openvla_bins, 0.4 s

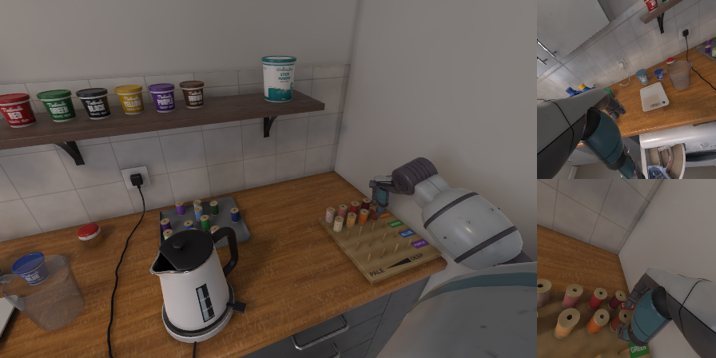R 391 97 901, 2 79 61, 15 -60 79, 20, tips 21 30 153, 22 86 155, 9 55 89. L -603 297 98, 0 85 52, 64 40 -66, 119, tips 21 14 152, 30 -130 154, 6 -130 154. Base. Head -39 32. Camera 631, 0 -85 -52

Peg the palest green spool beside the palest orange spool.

79 113 109 129 110 117 41 128 128 128 128 128 128 128 128 131 128 128 128 128 128 128 255 128 128 128 128 128 128 128 128 128 128 128 128 128 128
